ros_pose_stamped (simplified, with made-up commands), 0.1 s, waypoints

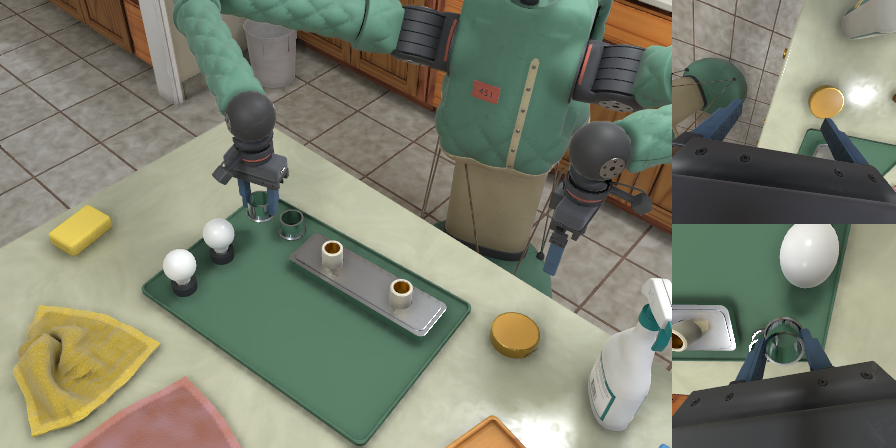R 707 -356 90, 0 0 -100, -2 -100 0, 47. L 657 207 155, 0 0 -100, 97 -25 0, 110. Camera 1536 153 1004, -65 -27 -71, -39 92 0
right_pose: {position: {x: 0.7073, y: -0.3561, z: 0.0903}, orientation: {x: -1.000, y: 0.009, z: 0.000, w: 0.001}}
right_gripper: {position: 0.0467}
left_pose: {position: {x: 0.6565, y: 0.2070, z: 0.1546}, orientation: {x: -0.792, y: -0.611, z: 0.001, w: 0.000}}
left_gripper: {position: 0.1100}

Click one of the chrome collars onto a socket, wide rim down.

right_pose: {position: {x: 0.7222, y: -0.2634, z: 0.1003}, orientation: {x: -1.000, y: 0.009, z: 0.001, w: 0.000}}
right_gripper: {position: 0.0300}
left_pose: {position: {x: 0.6570, y: 0.2076, z: 0.1542}, orientation: {x: -0.792, y: -0.611, z: -0.003, w: 0.001}}
